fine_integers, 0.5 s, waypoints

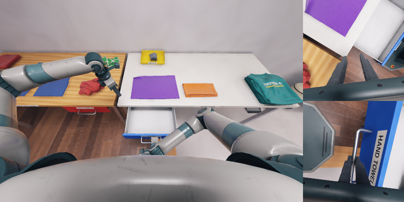R 282 -6 695, 36 8 -93, 93 -1 36, 12. L 546 235 1013, 8 -11 -99, -77 -64 0, 40. Base. Head 0 57. Camera 127 3 1566, 54 0 -84, 0 -100 0
28246,-588,69468,20450,20647,4691,1170,54612,23489,101277,27830,-13107,1875,3971,0,0,0,5,9997

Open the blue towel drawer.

25795,-815,69411,20815,20544,4585,0,54550,23450,101329,27836,-13110,1867,3971,26,2,1,-7,9990
